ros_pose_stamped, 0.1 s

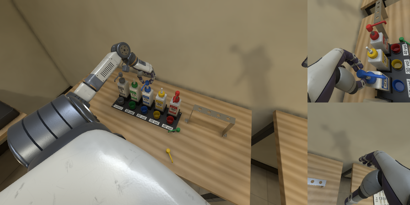R 624 -26 573, 0 0 -100, 100 0 0, 96, tips 15 -12 123, 21 106 124, 4 106 125, -13 107 122, -28 104 102. L 485 474 238, 3 -2 -100, -78 63 -4, 26, tips 15 -26 124, 24 -68 125, 6 -67 125, -10 -41 64, -21 -39 57. Base. Head 44 52. Camera 104 52 773, 44 43 -79, 69 -72 0
right_pose: {position: {x: 0.6245, y: -0.0259, z: 0.5734}, orientation: {x: 0.707, y: 0.707, z: 0.000, w: 0.000}}
right_gripper: {position: 0.0960}
right_thumb: {thumb_x: 0.0150, thumb_y: -0.0120, thumb_z: 0.1231}
right_index: {index_x: 0.0211, index_y: 0.1056, index_z: 0.1242}
right_middle: {middle_x: 0.0040, middle_y: 0.1063, middle_z: 0.1253}
right_ring: {ring_x: -0.0125, ring_y: 0.1067, ring_z: 0.1216}
right_little: {little_x: -0.0281, little_y: 0.1044, little_z: 0.1022}
left_pose: {position: {x: 0.4852, y: 0.4735, z: 0.2378}, orientation: {x: -0.430, y: 0.903, z: -0.018, w: 0.009}}
left_gripper: {position: 0.0262}
left_thumb: {thumb_x: 0.0147, thumb_y: -0.0262, thumb_z: 0.1239}
left_index: {index_x: 0.0235, index_y: -0.0676, index_z: 0.1251}
left_middle: {middle_x: 0.0061, middle_y: -0.0674, middle_z: 0.1248}
left_ring: {ring_x: -0.0101, ring_y: -0.0405, ring_z: 0.0636}
left_little: {little_x: -0.0213, little_y: -0.0392, little_z: 0.0575}
base: {forward: 0.0000, left: 0.0000, turn_left: 0.000}
head: {pan: 0.766, tilt: 0.911}

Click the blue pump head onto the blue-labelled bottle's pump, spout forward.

right_pose: {position: {x: 0.6245, y: -0.0259, z: 0.5732}, orientation: {x: 0.707, y: 0.707, z: 0.000, w: 0.000}}
right_thumb: {thumb_x: 0.0149, thumb_y: -0.0120, thumb_z: 0.1231}
left_pose: {position: {x: 0.4851, y: 0.4735, z: 0.2375}, orientation: {x: -0.430, y: 0.903, z: -0.018, w: 0.009}}
left_gripper: {position: 0.0246}
left_thumb: {thumb_x: 0.0148, thumb_y: -0.0281, thumb_z: 0.1239}
left_index: {index_x: 0.0235, index_y: -0.0656, index_z: 0.1251}
left_middle: {middle_x: 0.0061, middle_y: -0.0654, middle_z: 0.1248}
left_ring: {ring_x: -0.0101, ring_y: -0.0406, ring_z: 0.0651}
left_little: {little_x: -0.0209, little_y: -0.0388, little_z: 0.0595}
base: {forward: 0.0000, left: -0.0001, turn_left: 0.000}
